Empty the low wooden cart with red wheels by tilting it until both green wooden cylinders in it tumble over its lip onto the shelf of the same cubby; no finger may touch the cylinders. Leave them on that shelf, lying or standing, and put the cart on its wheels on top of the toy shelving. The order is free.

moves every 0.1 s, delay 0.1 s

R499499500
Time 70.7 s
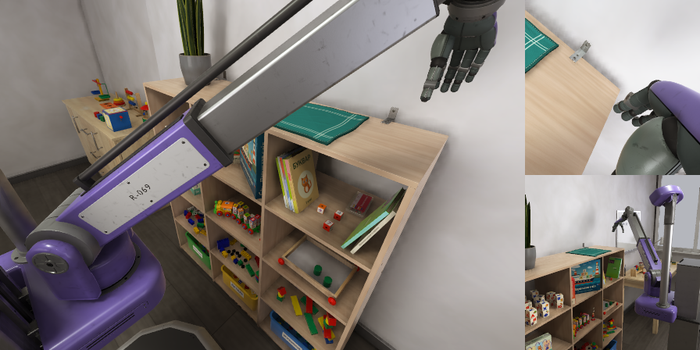C533 R585524369500600500567500574093t515490622i521603619m504605623r487605619l472601598e548489345

hold
Ri501500500r500493502l500498501
Ri502500500m501500500r500464501l501481507
Rm502500500r501442485l504457503
Rm502500500r503439464l509439482
Ri501500500r504461461l509451468
Rr503483472l507474470
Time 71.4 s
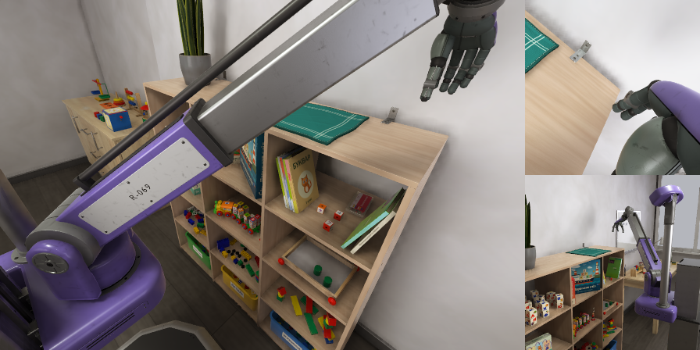C533 R585524369500600500567500574093t515490622i523603619m506605623r488548608l475559602e548489345

Rl503492484
Rr500498494l502498494
R494505496t500504500i500497501m500496500l501499497
R486514489t500507500i500494502m500493500r500500498l501500498
R477524482501500500500t500510500i500491503m500490500
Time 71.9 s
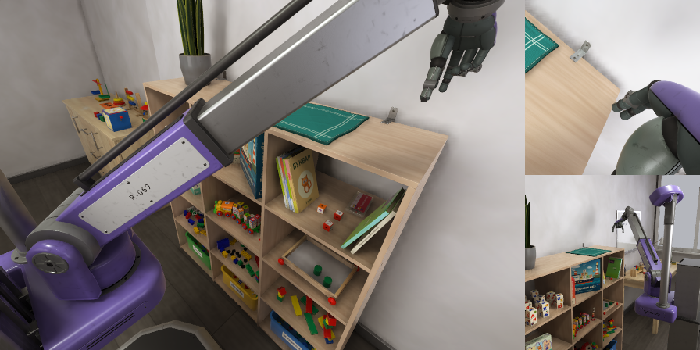C533 R584525368500600500567500574093t515491622i524603619m506604623r491531579l481532572e548489344

R470531476t500511500i500492502m500489500
R466535473502499501500t500511500i500491502m500489500
R465538474t500511500i500491501m500489500
R467540474501499501500t500510500i500490501m500489500
R468540476501500501500t500507500i500489500m500489500
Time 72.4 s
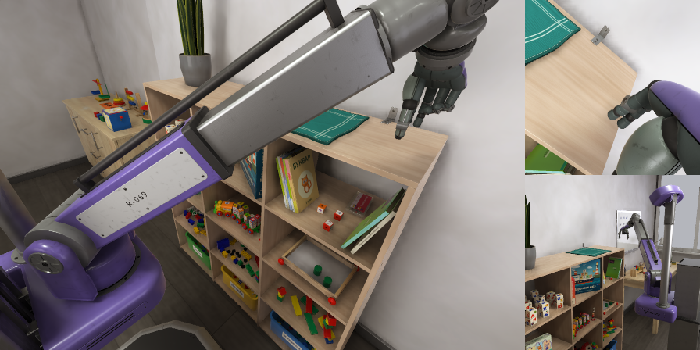C533 R570541357500600503567498574067t515507622i524589623m506588623r491531578l482532571e534505333

R470543478501500501500t500506500i500489500m500489500
R472546481501499501500t500505500i500489500m500488500
R477549485501499501500t500506500i500489500m500489500
R480552489501499502500t500507500i500495500m500495500
R484554492t500507500i500495500m500497500
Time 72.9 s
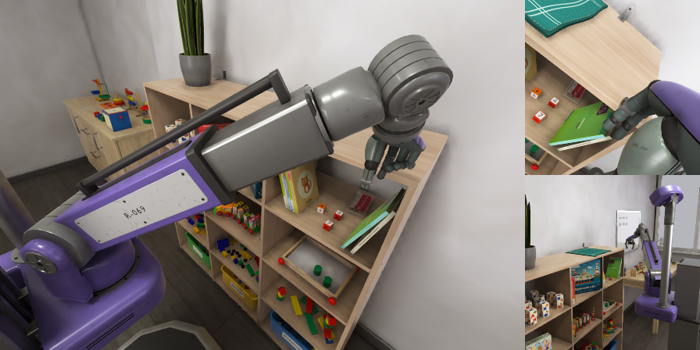C533 R556563346499600505566497575039t515517622i524572623m506570623r491531578l482532571e520527323

R487554496501499501500t500507500i500497500
R489556499501499501500t500504500
R491557501
R493556502501499502500t500509497i499495499m500495498r500500498l501500499
R494556503t500502500i500499500m501500500r500500499l501500500
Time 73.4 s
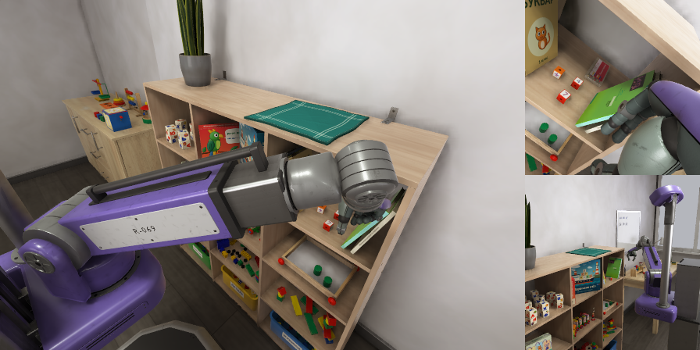C533 R549592344496600507565497576027t515525622i524567623m506567623r491531578l482532571e513552321

R495555504t500505499i500498500m500498500
R495555505500500501500t500498501i500502500m500502501
R495555506501499501500
R496555507i500502500
R496556508
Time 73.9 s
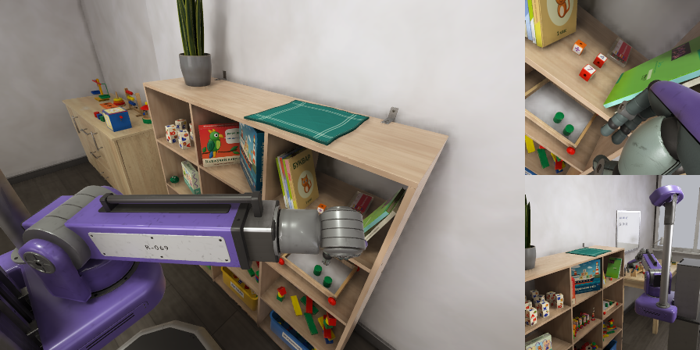C533 R547621346493599509564498577022t515529622i523566623m506566623r491531578l482532570e511576322

R496556509500500501500
R496554510
R497554512
R496554514500500499500
R495554517500500498500
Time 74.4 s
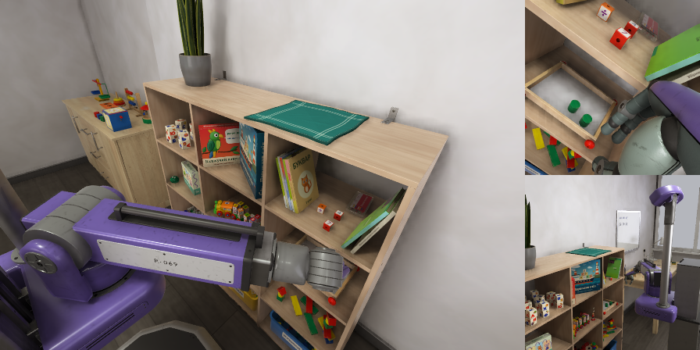C533 R545650351492599509564498577024t515528622i523567623m506567623r491531578l482532570e509599326

R495551522499500497500
R496549527498501497500
R497544533498502496500
R498539540497502495500
R498532546497502493500
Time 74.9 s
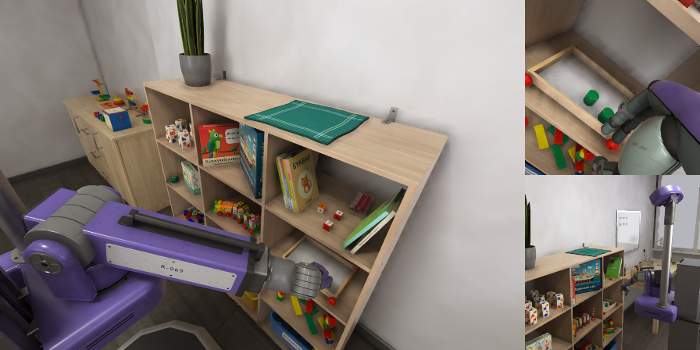C533 R543676363496600508564497576024t515528622i523567623m506567623r491531578l482532570e506620336

R499527551497502492500
R500521552497503492500
R500519554497503492500
R500515549497502492500
R500511541498501493500
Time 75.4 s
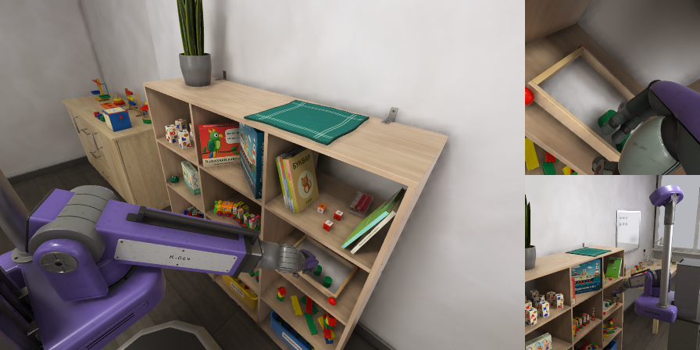C533 R542691388509600501567493574024t515528622i523567623m506567623r491531578l482532570e500632359

R500506528499501495500
R500502513
hold
hold
hold
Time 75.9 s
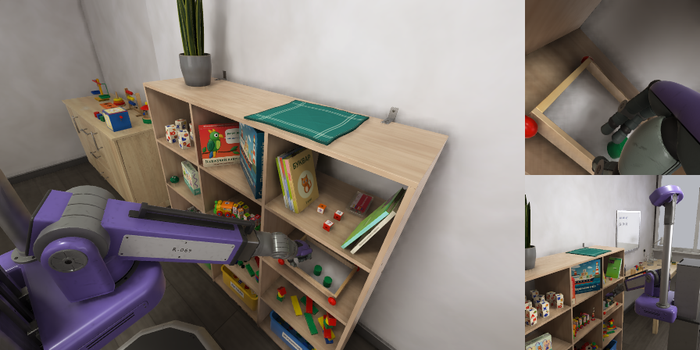C533 R542694400516599499568490573024t515528622i523567623m506567623r491531578l482532570e497636369

hold
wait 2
R502501500
R504504500
R504514500
R504523500
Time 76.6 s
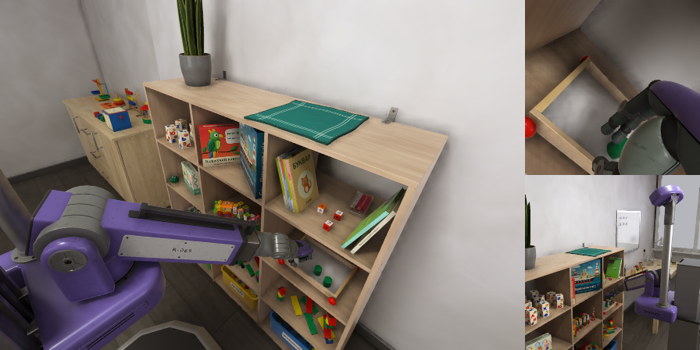C533 R543695400516599499567490573024t515528622i523567623m506567623r491531578l482532570e498636369

R503527501
R503525502
R501521502
R501517501
R500513500
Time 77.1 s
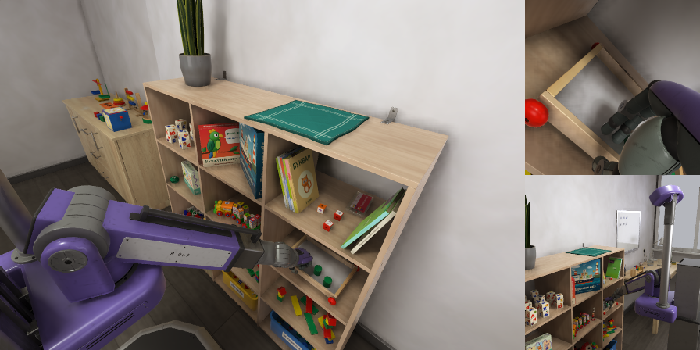C533 R544707400516599499567490573024t515528622i523567623m506567623r491531578l482532570e500647370

R500509499
R499505499
hold
R500503500
hold
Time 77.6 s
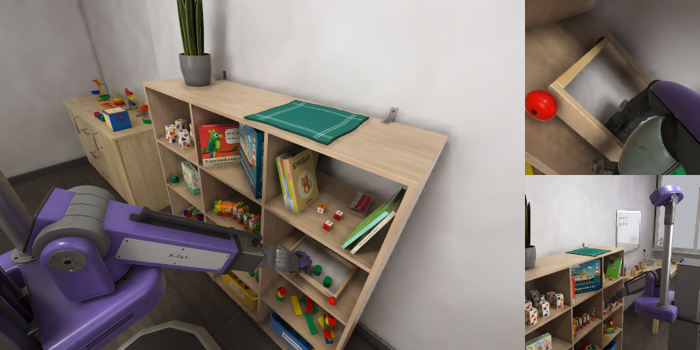C533 R544710400516599500567489573024t515528622i523568623m506567623r491531578l482532570e500650370

hold
hold
hold
R500501500t500504500i500497500m500496500
R500499500t500505500i500496500m500495500
Rt500505500i500495500m500495500
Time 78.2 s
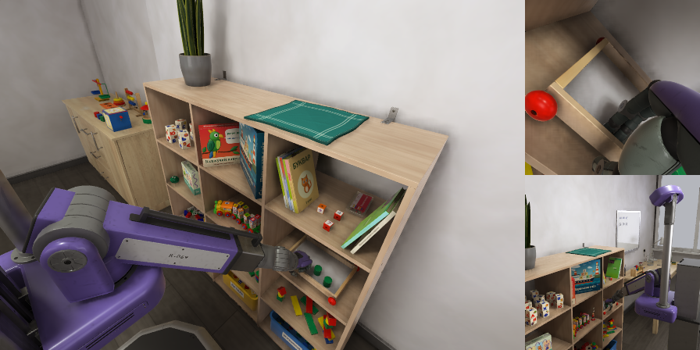C533 R544710401516599500567489573023t515529622i523567623m506566623r491531578l482532570e500650370

R500499499t500504500i500495500m500495500
Rt500504500i500495499m500495500
Rt500504500i500495499m500495500
Rt499504500
Rt499504500i500499500m500500499
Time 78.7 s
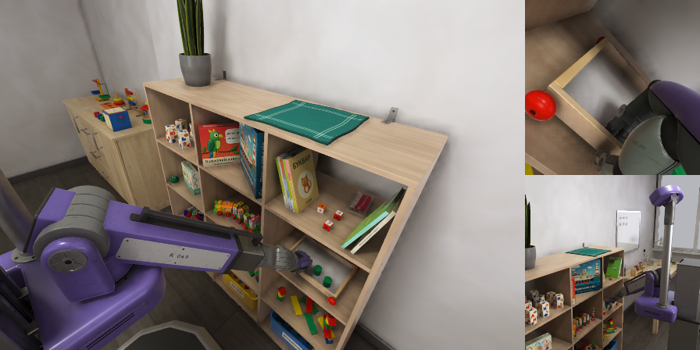C533 R544710400516599499567490573009t516536622i523560622m506559624r491531578l482532570e500650371

Rt500504500
Rt500499500i500498500
Ri500496499
Rt500501499i501500500
Rt502519493i498492498m500492497r500499498l501500499
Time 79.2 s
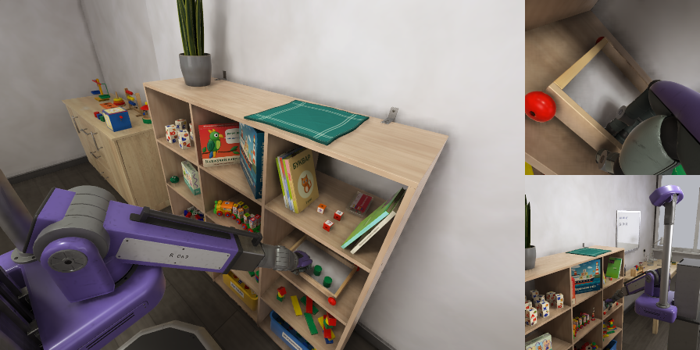C533 R544710400516599499567490573007t515537622i524558622m506559623r491531578l482532570e500650371

Rt505534482i497484495m499484492r500499496l501499497
Rt507542471i495477490m498478487l502499496
Ri495477490r500499496l502499496
Rt507541472i494477490m498478488r500499496l502500496
Rr500499496l501499496
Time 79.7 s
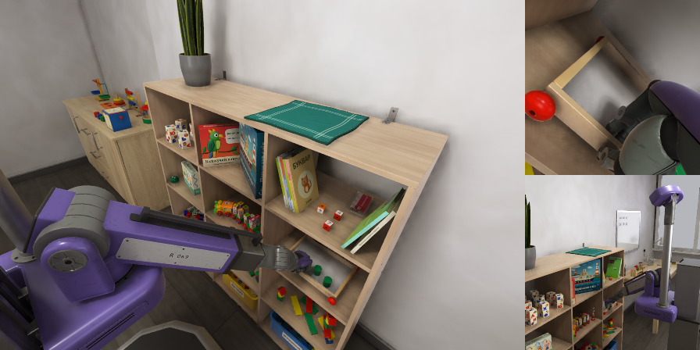C533 R544710400516599499568490573002t515540621i524557622m507557622r492530574l483531566e500650371

R498496496499498501500m498478487r500499496l501499496
R495490490498494504500r500499496l501500496
R492483483496489506500t507541471r500499496l501500497
R491478478495486508500r500499496
R490476475494485509500r500499496l500500498
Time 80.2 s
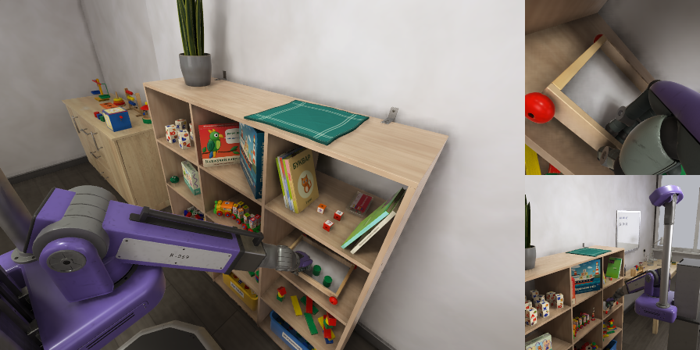C533 R543707397511599497562495578001t515540622i525556622m506557622r492529569l484530560e502645367

R491475473493484510500
R491475473493484510500
R492476474493484510500t508541471r500500497l500501499
R493476474492484510500
R494477474491484510500
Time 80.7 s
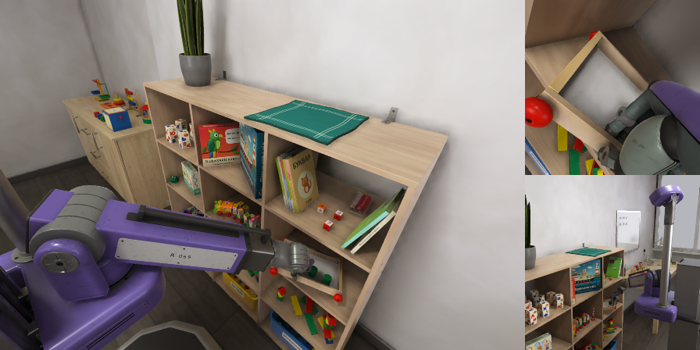C533 R538695383498599487538513592001t514540622i525556621m506557623r492528566l483530557e509632359

R495478475491485509500
R496478476490485508500
R496479477489484508500
R497480478489484507500
R497482479489484505500
